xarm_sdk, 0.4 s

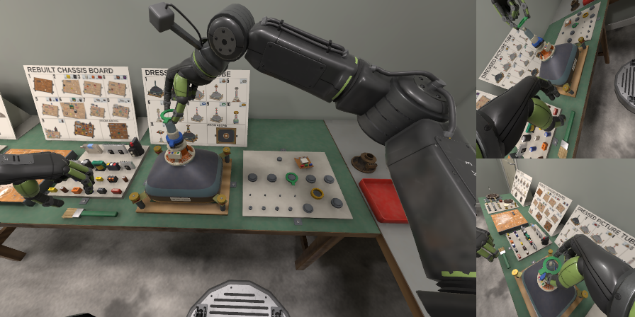R 465 176 289, -29 41 -87, 82 58 0, 24, tips 15 19 124, 15 72 125, 7 45 62, -11 43 56, -22 42 51. L 305 390 169, 1 1 -100, -70 71 0, 41, tips 15 -19 124, 24 -75 125, 7 -75 125, -10 -40 66, -22 -40 59. Base. Head 2 47. Camera 101 6 524, 68 2 -73, 3 -100 0
right.set_servo_cartesian([465.2, 175.9, 289.5, 180.0, -29.8, 125.4])
right.set_gripper_position(217)
right.move_thumb(15.3, 18.8, 124.3)
right.move_index(14.7, 71.8, 125.5)
right.move_middle(6.7, 44.8, 62.3)
right.move_ring(-10.5, 43.1, 55.7)
right.move_little(-22.0, 42.0, 51.1)
left.set_servo_cartesian([304.9, 389.8, 168.8, -180.0, 0.6, -135.5])
left.set_gripper_position(363)
left.move_thumb(14.8, -19.1, 124.3)
left.move_index(23.6, -75.0, 125.3)
left.move_middle(6.7, -75.1, 125.1)
left.move_ring(-10.0, -39.9, 65.7)
left.move_little(-21.6, -39.6, 59.2)
base.move(0.0, 0.0, 0.0)
head.move(1.8, 47.0)

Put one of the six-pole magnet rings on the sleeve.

right.set_servo_cartesian([466.2, 184.9, 289.0, 179.5, -29.9, 125.5])
right.set_gripper_position(80)
right.move_thumb(15.3, 29.9, 122.4)
right.move_index(16.4, 60.6, 123.2)
right.move_middle(6.7, 44.8, 62.2)
right.move_ring(-10.8, 43.4, 55.5)
right.move_little(-21.6, 42.0, 51.1)
left.set_servo_cartesian([304.8, 389.7, 168.9, -179.9, 0.6, -135.5])
left.move_thumb(14.8, -18.9, 124.3)
left.move_index(23.5, -75.1, 125.2)
left.move_middle(6.7, -75.2, 125.1)
left.move_little(-21.6, -39.7, 59.0)
